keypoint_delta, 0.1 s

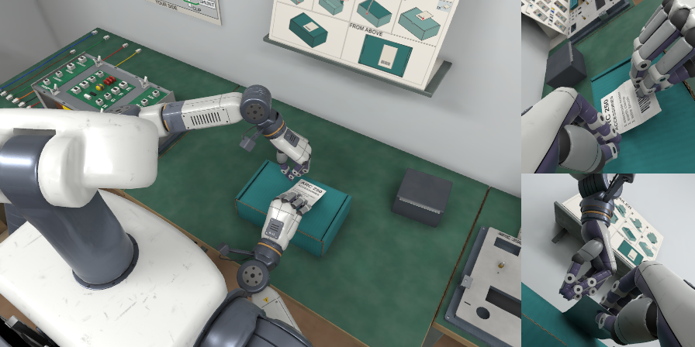R 42 791 572, 49 43 76, 14 -90 41, 0, tips 16 41 124, 21 53 125, 4 51 126, -12 46 121, -28 49 109. L 40 795 656, -6 100 2, -93 -7 36, 0, tips 14 -39 124, 21 -48 125, 4 -50 125, -12 -51 121, -27 -53 110. Base. Camera 913, -4 77 64, 100 5 0

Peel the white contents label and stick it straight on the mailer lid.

R499502498500500500500500500t501512495i499492496m500494497r500500500l500500500 L508503498501500501501500500t500496499i500499500m500500500l500499500 B500500500
